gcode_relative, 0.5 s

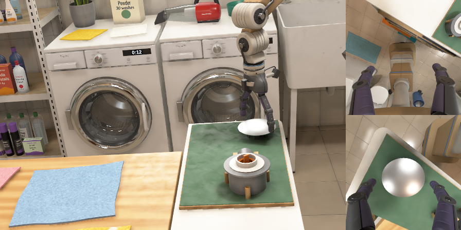R 231 -549 62, 0 0 -100, -5 100 0, 122, tips 0 -70 146, 0 69 147. L 283 -29 292, 0 0 -100, 0 -100 0, 126, tips 0 75 146, 0 -74 147. Base. Camera 934 606 711, -33 -85 -41, -91 40 -11

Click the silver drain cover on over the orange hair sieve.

T1 G91 G1 X-0.1 Y0.3 Z-17.0 A0.0 B0.0 C0.0 S122.4
